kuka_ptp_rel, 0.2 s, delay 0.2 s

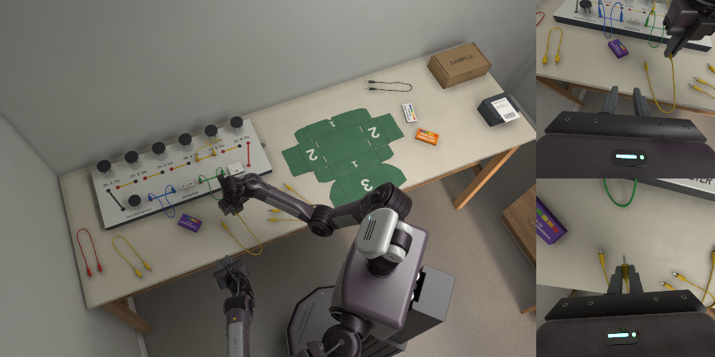R joints 33 -7 6 69 -41 -105 -112, 591 -157 941, -1 0 -100, -49 -87 1, 11. L joints 81 51 -111 115 -13 -28 -88, 533 61 1003, 61 -46 -64, -60 -80 0, 27. Torso joints 837. Base. Camera 189 442 2612, 18 -42 -89, -92 -39 0

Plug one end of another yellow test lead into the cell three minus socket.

R: PTP_REL {A1 0.33, A2 2.35, A3 -3.29, A4 -4.52, A5 0.47, A6 5.51, A7 -0.44}
R: GRIP(0.0)
L: PTP_REL {A1 0.00, A2 0.04, A3 -0.01, A4 0.05, A5 0.03, A6 -0.02, A7 -0.03}
